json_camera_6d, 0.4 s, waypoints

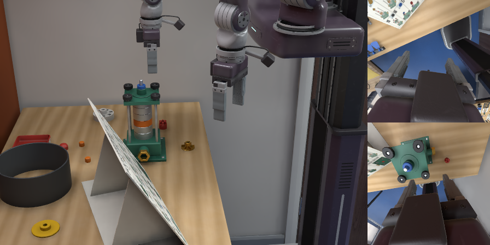R -98 -180 1699, 0 90 44, -7 -44 90, 70. L 110 -37 1312, 1 90 44, 50 -38 78, 94. Base. Camera 855, -1 -90 -44
{"right": {"position": [-0.098, -0.180, 1.699], "rotation": [-0.998, 0.029, -0.059, -0.066, -0.437, 0.897], "gripper": 0.070}, "left": {"position": [0.110, -0.037, 1.312], "rotation": [-0.868, -0.212, 0.448, 0.496, -0.382, 0.780], "gripper": 0.094}, "base": [0.000, 0.000, 0.000]}

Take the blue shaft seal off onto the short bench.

{"right": {"position": [-0.112, -0.155, 1.649], "rotation": [-0.998, 0.032, -0.058, -0.066, -0.431, 0.900], "gripper": 0.070}, "left": {"position": [0.110, -0.036, 1.312], "rotation": [-0.868, -0.212, 0.449, 0.496, -0.382, 0.780], "gripper": 0.094}, "base": [0.000, 0.000, 0.000]}
